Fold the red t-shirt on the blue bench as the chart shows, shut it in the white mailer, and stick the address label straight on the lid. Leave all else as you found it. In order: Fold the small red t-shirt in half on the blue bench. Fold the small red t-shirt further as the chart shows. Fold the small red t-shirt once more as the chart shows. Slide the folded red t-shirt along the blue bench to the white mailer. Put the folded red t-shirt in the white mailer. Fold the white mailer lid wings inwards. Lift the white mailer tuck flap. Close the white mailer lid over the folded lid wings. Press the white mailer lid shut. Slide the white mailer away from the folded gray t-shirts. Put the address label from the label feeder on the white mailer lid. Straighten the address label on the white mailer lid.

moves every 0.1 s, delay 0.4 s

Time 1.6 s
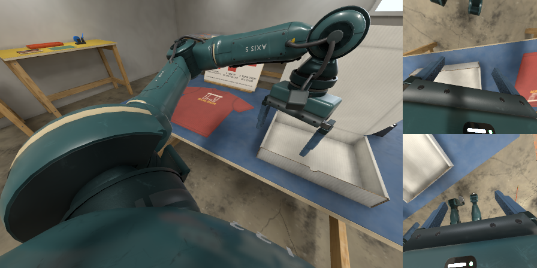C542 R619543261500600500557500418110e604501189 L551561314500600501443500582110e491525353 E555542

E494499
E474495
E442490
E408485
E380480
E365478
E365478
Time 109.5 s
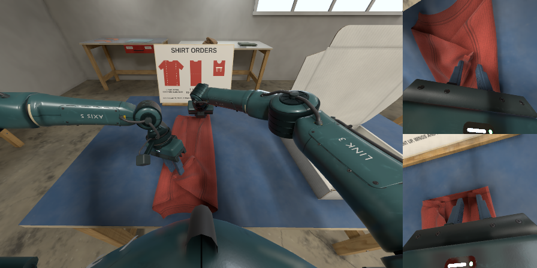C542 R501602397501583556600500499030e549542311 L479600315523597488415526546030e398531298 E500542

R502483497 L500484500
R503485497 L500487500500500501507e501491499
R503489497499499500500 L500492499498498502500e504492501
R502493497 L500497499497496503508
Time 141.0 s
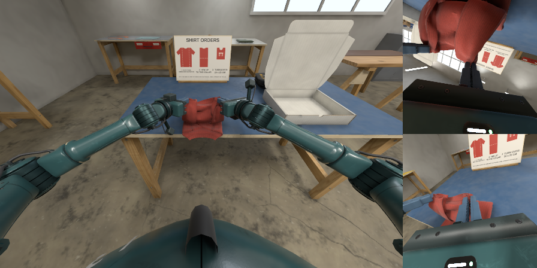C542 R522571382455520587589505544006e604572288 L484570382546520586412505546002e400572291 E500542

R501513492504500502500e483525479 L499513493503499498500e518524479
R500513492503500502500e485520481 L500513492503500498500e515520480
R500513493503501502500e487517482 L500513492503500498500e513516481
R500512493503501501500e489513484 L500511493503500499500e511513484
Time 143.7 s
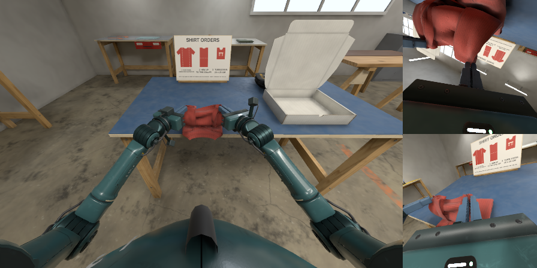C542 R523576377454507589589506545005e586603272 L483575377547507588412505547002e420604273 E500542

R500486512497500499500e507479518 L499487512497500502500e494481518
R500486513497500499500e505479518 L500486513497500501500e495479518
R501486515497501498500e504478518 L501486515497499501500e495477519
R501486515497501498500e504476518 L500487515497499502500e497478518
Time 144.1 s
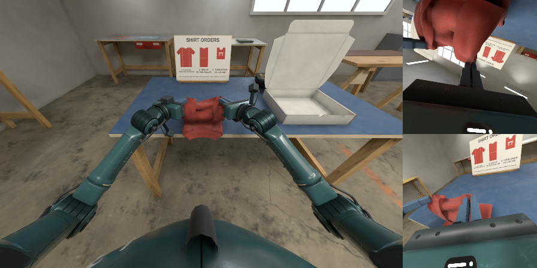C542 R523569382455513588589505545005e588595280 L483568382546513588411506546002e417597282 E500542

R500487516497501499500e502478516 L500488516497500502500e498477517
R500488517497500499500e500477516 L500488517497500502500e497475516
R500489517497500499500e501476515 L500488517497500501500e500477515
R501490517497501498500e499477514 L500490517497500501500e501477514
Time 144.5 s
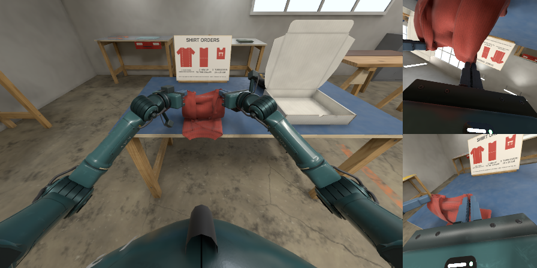C542 R523563388456518588590505544005e591586288 L483562388545518587411506545002e415588290 E500542

R500491518497501498500e497477513 L501491518497499502500e501476513
R500492518497500499500e498476513 L500492518498499502500e503478512
R500493518497500499500e498475512 L500494518498500502500e504479511
R500495520498501499500e496475511 L500495520497500501500e505476511
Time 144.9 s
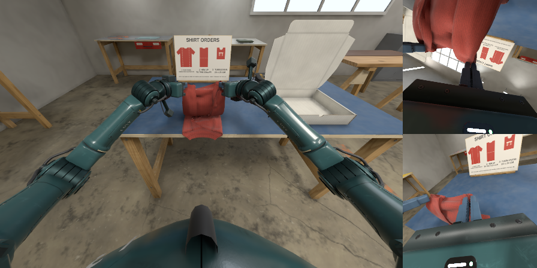C542 R523558395457523587590506543005e591576295 L483557395544523587410506544002e414577297 E500542

R500495522498501499500 L500495522497500501500e506474511
R500496523497500498500e488478511 L501497523498500501500e509474512
R500496525497500498500e486475512 L501497525498499502500
R500496525498500499500e483478511 L500496525497499502500
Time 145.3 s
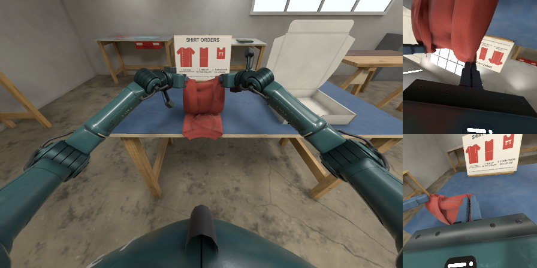C542 R523555403458528587591506542005e590566300 L483554403543527586410505543002e415568302 E500542

R500497524498500499500 L501497524497500501500
R500497521498501499500 L500498521498500501500
R500498517497501499500 L500499517498499501500
R499499512497500499500e486484504 L501499512498499501500
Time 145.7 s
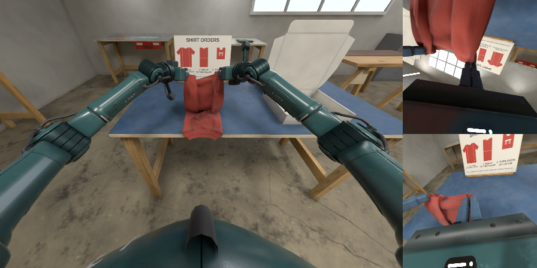C542 R523553413459532586591505541005e585556305 L483552413542531585410505542002e420557307 E500542

R500500506e495483502 L501499506498500501500e507488503
R502500499 L499500498500500500500e494493501
R502501491501500500500 L498501491
R500503483502500501500 L499504484502501499500
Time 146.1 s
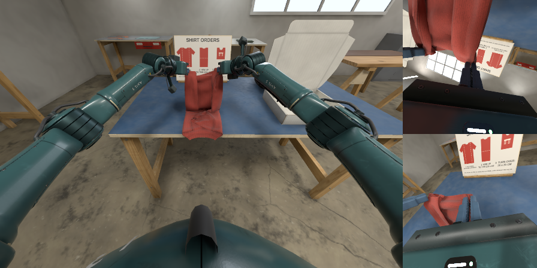C542 R523552422460535585591506540005e576549309 L483551423541535584409506542002e429551311 E500542

R500505479503500501500 L500504479502501499500
R500505476503499501500 L499505475502501499500
R500505475502499501500 L499505474502501499500
R501506476502499501500 L499506476502500499500
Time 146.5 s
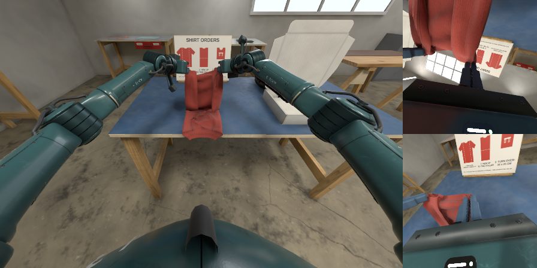C542 R524552422460536584591505541005e577545309 L483551422540536584409506541002e428548311 E500542

R500507478502499501500 L500506479503500499500
R500507481503499502500 L500506481503501498500
R500507482503499502500 L499507482503501498500
R501508482503499501500 L499508482503501498500
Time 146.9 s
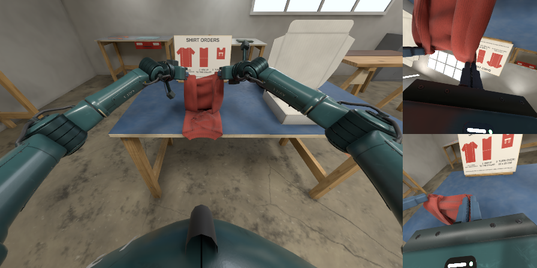C542 R524554412460532586591505541005e588550305 L483553412542532585410505543002e417554307 E500542

R501509483503499501500 L500509483503501499500
R500511483503499502500 L500510483503501499500
R500511483503500502500e507522488 L499511483503501498500e493522488
R500511483503500502500 L499511483504501498500
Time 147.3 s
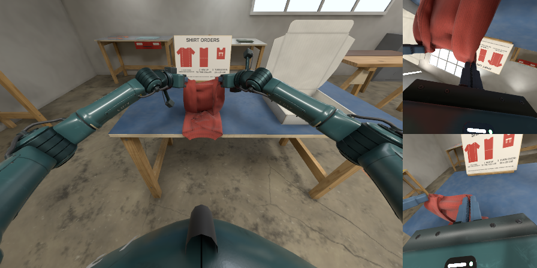C542 R524557403458528586590506542005e595556300 L482556404543528586410506543002e411560303 E500542

R501512484504499501500 L499512484504501498500
R500512485504499501500 L500511485503500498500
R500512485503499502500 L500512485503500498500
R500512485503499502500 L499513485503501499500
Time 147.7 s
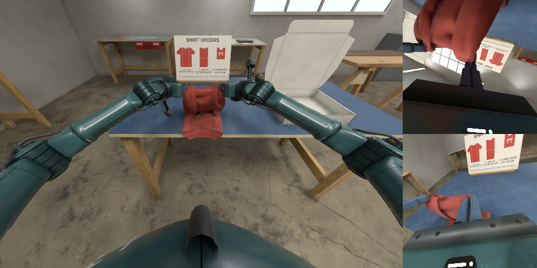C542 R524561396456523587590506543005e599563296 L482560396545523586411506545002e406567298 E500542

R500513486503499502500e500524485 L499512486503501499500
R499514486503500501500e492535482 L500513486503500498500e507531482
R499514486503500501500e485541479 L500514486503500498500e517543477
R500515487503500502500e483541476 L499515487503500498500e521542474
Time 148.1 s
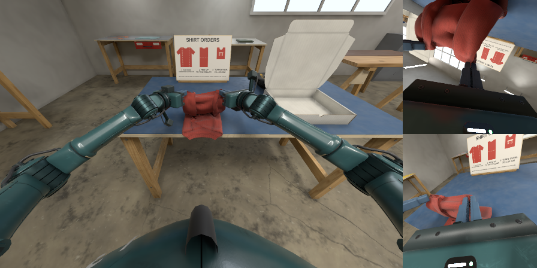C542 R524566389455518588589505545005e602571290 L482565389546517587411506546002e404575292 E500542

R501515487503500502500e483536476 L499514488503500498500e519536474
R501515487503500501500e484532476 L499515487503500498500e518531475
R500515487503500501500e485527476 L499515487503500499500e516526475
R500515487503500502500e486523477 L499515487503500499500e514522476
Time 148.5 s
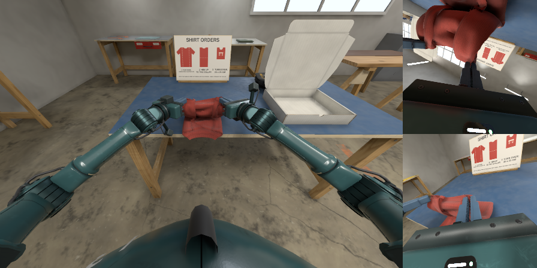C542 R524572383454513588589505546005e600584283 L482571383547513587412506547002e406587284 E500542

R500515487e487520477 L500515487502499499500e512519477
R500514489502500501500e489517480 L500514488502499499500e510515480
R500512490502500501500e491513482 L500511490502500499500e509512482
R500510492e494509486 L500510492501500499500
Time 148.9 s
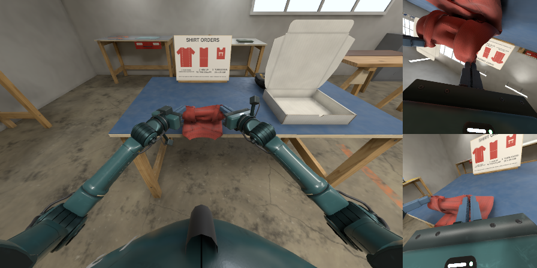C542 R524578377454508588589505546005e593598273 L482577377548508587412505548002e413601274 E500542

R500507494501500501500e496506490 L500507494501500499500
R500504497 L500504497
hold
hold
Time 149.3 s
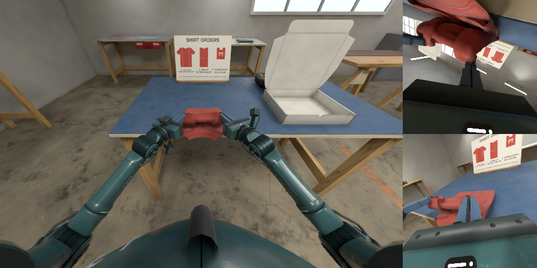C542 R524584372453505588588505546005e588606264 L482583372548505588412505548002e418608265 E500542

hold
R500501499501500500500 L500501499501500499500
R500502498503499501500 L499502498503500498500
R500503497505499502500 L499502497505501498500
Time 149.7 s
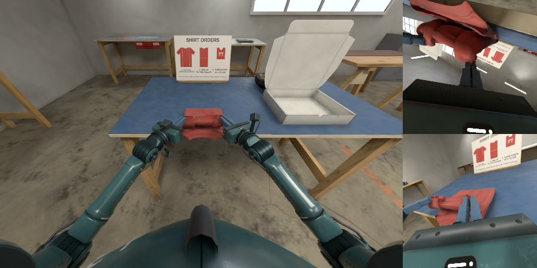C542 R524586370454503588588506546005e587607261 L482585371548503588412506548002e418609262 E500542

R500503497506499503500 L500502497506501498500
R500503497507499504500 L500503497506501497500
R501504496507499504500 L499504497507501496500
R501504496507499504500 L499505497507501496500
R500504497507499504500 L500505496507501496500
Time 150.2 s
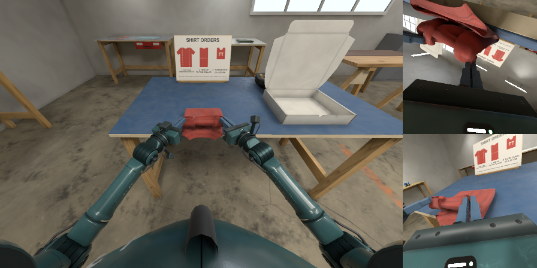C542 R524587370453499588588505547005e587608259 L481586370548499588413505548002e418610260 E500542

R500505497508500504500 L500504497507500495500
R500505497508500504500 L499505497507500495500
R501505497507500504500 L499505497507500496500
R501504498506499504500 L500504498507501497500
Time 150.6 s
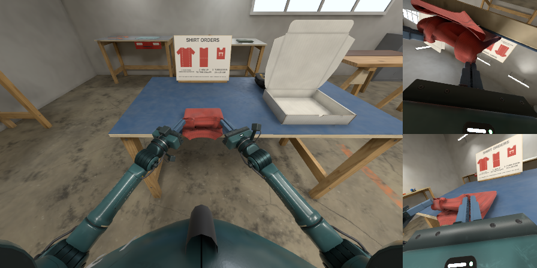C542 R524588368452488587587505549005e586609256 L481588369549488586414505550002e418611257 E500542

R500504499504499503500 L500503499505501497500
R500503499503500502500 L499503499503500498500
R500501499502500501500 L500502499502500499500
hold
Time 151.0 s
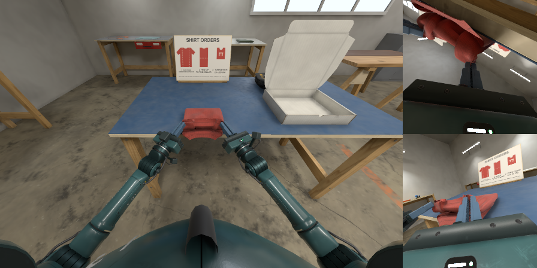C542 R524591367453475584587505550005e584611254 L481590367549476584414505551002e420612255 E500542

hold
hold
hold
R500500500500500500510 L500500500500500500510
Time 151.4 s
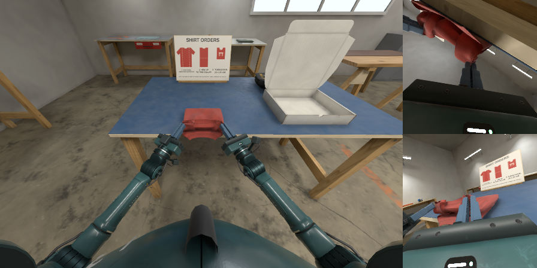C542 R524592366453469583586505551005e583611253 L481591367548469582415505552002e421612255 E500542

L500500500500500500506
L499500500500500500510
hold
R501500499500500500512 L499500499500499500521
R502501499 L499500499
R503501497500500500510 L498501497499500500511
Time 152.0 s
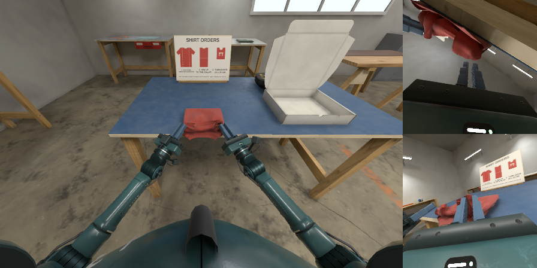C542 R524592366453469583586505551015e583611254 L481591367549469582415505552012e421612255 E500542

R503502493499500499500 L497502493
R503502490499500499505 L496502490499500501505
R504502488499500500500 L496502488499500501500
R504502488499500500504 L496502487499500501503
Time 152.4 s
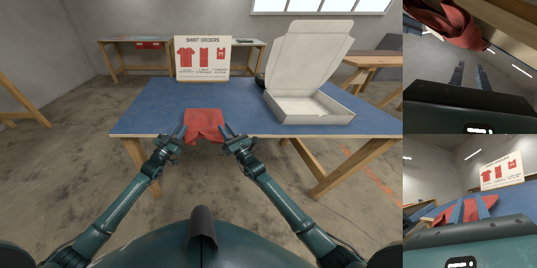C542 R525592366453469583586505551027e583611253 L481591366548469582415505552027e421612254 E500542

R505502488498500499500 L495501488499500501500
R505500488498500499503 L494500489498500501503
R505500489499500499500 L494500489498500501500
R505500489499500499500 L495500489499500501503
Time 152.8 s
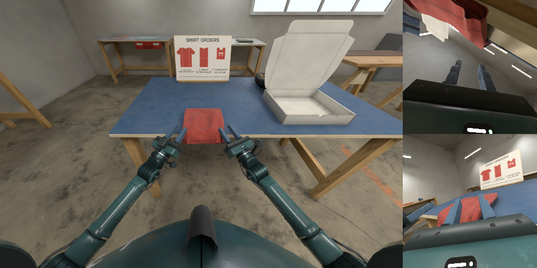C542 R526593362453471583586505551039e585612249 L479592363548471583415505552040e419613250 E500542

R505500490498500499500 L495500491499500501500
R504500492498500499503 L495500492
R504499494 L496499494499500500500
R503500496 L498500496
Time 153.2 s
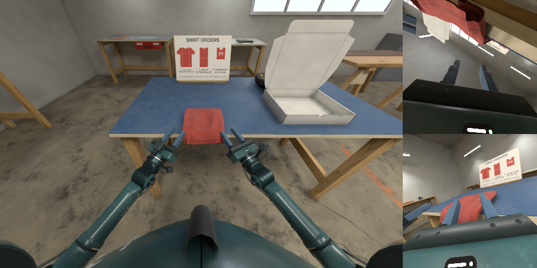C542 R528593357452473584586505551046e588611244 L477592357549474583415505552046e416612245 E500542

hold
hold
hold
hold
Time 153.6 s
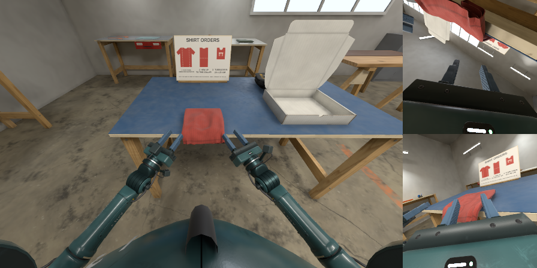C542 R530593353452476584586505550049e590611240 L475592354549476584415505552049e414612241 E500542

hold
R500500499498499502503 L500500499498501498503
R500500498496499505504 L500500498496501495505
R500500497494499508500 L499500497494501492500
R500501496493499510504 L499501496493501490503
R500502496492498512500 L500501496492502488500
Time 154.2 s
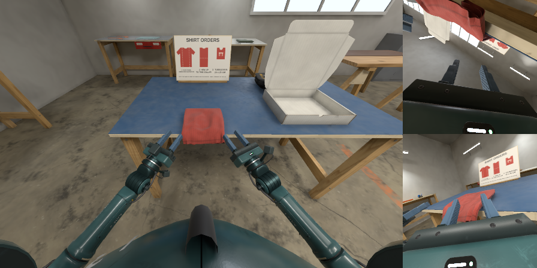C542 R530593353452476584586506551049e591611240 L475592353549476584415506552049e413612241 E500542

R500502496491498513503 L500501497491502487504
R501501497491498513500 L500502497490502487500
R500502497491498513503 L500503496490502487503
R500503497490498514500 L500503497491502487500
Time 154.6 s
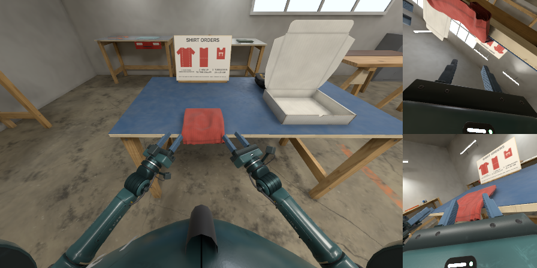C542 R530593351453478586583521551057e590611238 L475592352548478585417521552057e414612239 E500542

R500503497490498514503 L500503498491502486503
R500503498491498513500 L500503498490502486500
R500503498491498513503 L500503498490502487503
R499504498490498513500 L500503498491502487500
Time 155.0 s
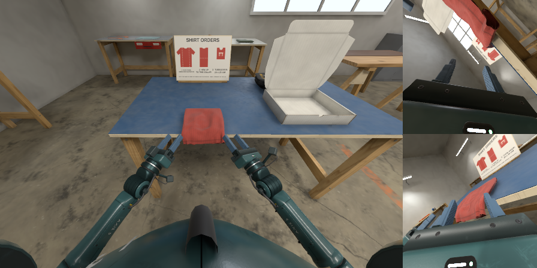C542 R530594350455480587575544549063e588612236 L475593350546481587425544550064e416613236 E500542

R499504499490498513504 L500504498491502487503
R500504499491498513500 L500504499491502487500
R500504499491498513503 L501504499490502487503
R499505499491498513500 L501505499490502487500
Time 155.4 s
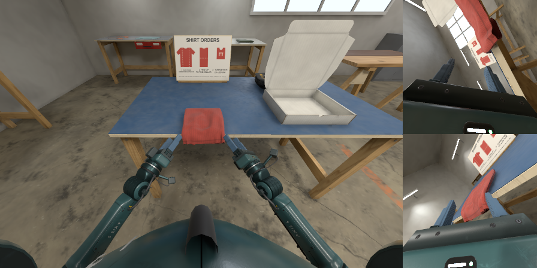C542 R531595349456484588563565543069e586613233 L475594350545485588438565544070e418614234 E500542

R499505499491498513503 L501505499491502487504
R499506500490498513500 L501505500491502487500
R499505500490498513503 L501506500490502487503
R499505500491498514500 L501506500490502486500
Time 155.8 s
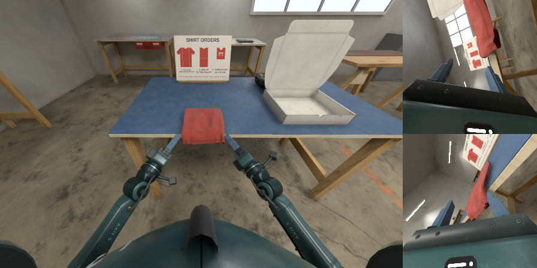C542 R530597349456488589547581534076e584613232 L475596349545488588454582534075e421615232 E500542

R498506500491498514503 L501505499491502486503
R498506500490498513500 L501506500491502487500
R498506499490498513503 L501506500490502487503
R498506499491498512500 L502506500490502488500
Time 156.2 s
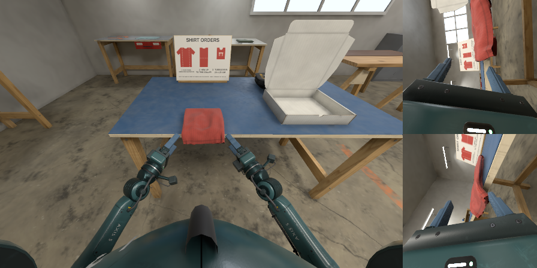C542 R530599348455492589528593523082e582614231 L475598349546492588472593523082e423615231 E500542

R498507501491499511500 L503506501491501489500
R495508505491500507500 L506508504491501493500
R490510508491500503500 L509509507492500497500
R490508509493500500500 L510508509494500500500
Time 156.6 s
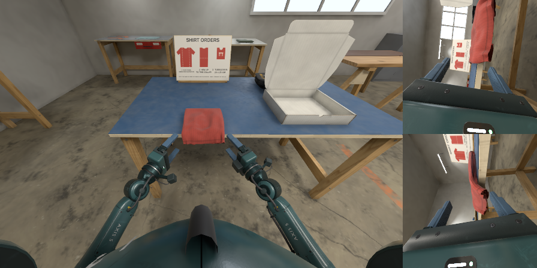C542 R529602348454495589508599509088e580615230 L476601349547496588492599509088e426616230 E500542

R492507507495500499500 L509507508495500500500
R496504504 L505504504
R498501501499500500500 L502501501499500500500
L500500500
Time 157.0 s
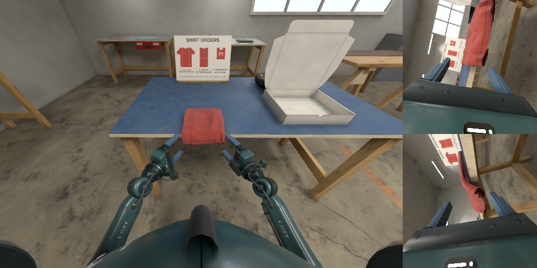C542 R526606351454503589499600496088e571617230 L479604351548503588501600497088e434617230 E500542

hold
hold
hold
R499501502501500500503 L501501502500500501503
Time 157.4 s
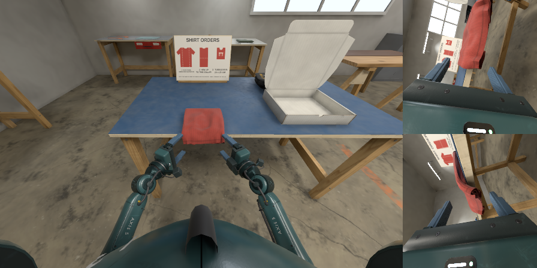C542 R524607352454506589500600493088e566618232 L481606352548506588501600493088e439618232 E500542

R499502504501500500508 L502502504501500501508
R498503507502500500500 L503503506502500500500
R497504508502500500503 L504504507502500500503
R496503509502500500500 L505503509
R495501510 L506501510501500501500
R494500511 L506500510e508500509
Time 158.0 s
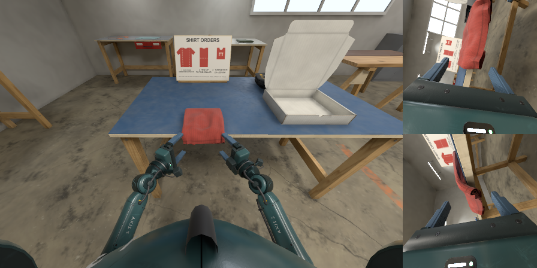C542 R524607353454505589500600494096e566618232 L481606353548506588500600494097e439618233 E500542

R494500511 L505500510e508500509
R494501510 L505500511e506500510
R494500510 L506500511e505500511
R495500510 L505500510e505499510
